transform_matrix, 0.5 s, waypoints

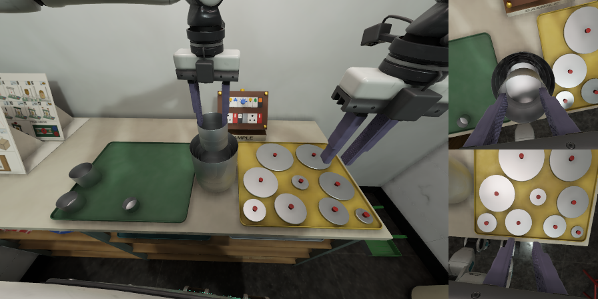R 380 -210 268, 0 0 -100, 0 -100 0, 32. L 489 74 262, 0 0 -100, 0 -100 0, 57. Base. Head 6 46. Camera 150 8 506, 69 7 -72, 10 -100 0
right matrix: 1.000 0.000 0.001 0.380 0.000 -1.000 0.004 -0.210 0.001 -0.004 -1.000 0.268; gripper: 0.032
left matrix: 1.000 0.000 0.002 0.489 0.000 -1.000 -0.003 0.074 0.002 0.003 -1.000 0.262; gripper: 0.057
base: 0.000 0.000 0.000
head: 0.098 0.803

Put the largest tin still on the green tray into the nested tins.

right matrix: 1.000 -0.001 0.001 0.381 -0.001 -1.000 0.001 -0.209 0.001 -0.001 -1.000 0.268
left matrix: 1.000 0.003 0.003 0.489 0.003 -1.000 0.000 0.074 0.003 0.000 -1.000 0.192; gripper: 0.059
head: 0.100 0.803
